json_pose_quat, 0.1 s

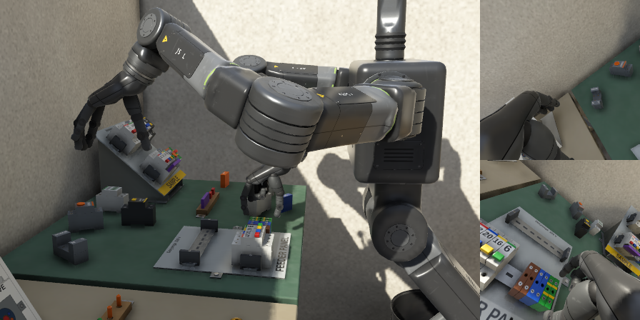R 281 22 71, 1 2 -100, 100 0 1, 41, tips 15 9 124, 15 84 125, 6 44 66, -10 42 57, -22 42 53. L 524 296 284, 0 0 -100, -100 0 0, 96, tips 15 12 123, 21 -106 124, 4 -106 125, -13 -107 122, -28 -104 102. Base. Camera 160 1099 458, 16 -96 -23, -99 -16 1
{"right": {"position": [0.281, 0.022, 0.071], "rotation": [0.003, -0.706, -0.708, -0.009], "gripper": 0.041, "thumb": [0.015, 0.009, 0.124], "index": [0.015, 0.084, 0.125], "middle": [0.006, 0.044, 0.066], "ring": [-0.010, 0.042, 0.057], "little": [-0.022, 0.042, 0.053]}, "left": {"position": [0.524, 0.296, 0.284], "rotation": [0.001, 0.707, -0.707, -0.001], "gripper": 0.096, "thumb": [0.015, 0.012, 0.123], "index": [0.021, -0.106, 0.124], "middle": [0.004, -0.106, 0.125], "ring": [-0.013, -0.107, 0.122], "little": [-0.028, -0.104, 0.102]}, "base": [0.000, 0.000, 0.000]}

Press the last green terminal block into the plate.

{"right": {"position": [0.260, 0.023, 0.076], "rotation": [0.002, -0.705, -0.709, -0.005], "index": [0.015, 0.085, 0.125], "middle": [0.006, 0.044, 0.072], "ring": [-0.010, 0.040, 0.062], "little": [-0.021, 0.040, 0.058]}, "left": {"rotation": [0.000, 0.707, -0.707, 0.000]}}
